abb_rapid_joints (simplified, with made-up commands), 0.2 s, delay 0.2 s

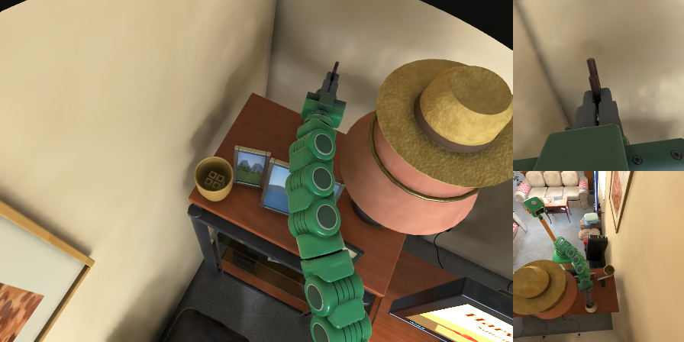R joints 32 10 11 11 -85 12 63, 480 -752 329, 17 -98 -5, -99 -17 0, 8. Camera 401 -91 1193, 14 -37 -92, -89 -45 4
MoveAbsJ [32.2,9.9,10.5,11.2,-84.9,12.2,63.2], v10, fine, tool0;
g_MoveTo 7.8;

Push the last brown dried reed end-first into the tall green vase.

MoveAbsJ [32.4,9.9,10.5,11.3,-85.2,12.1,63.8], v20, fine, tool0;
g_MoveTo 14.8;
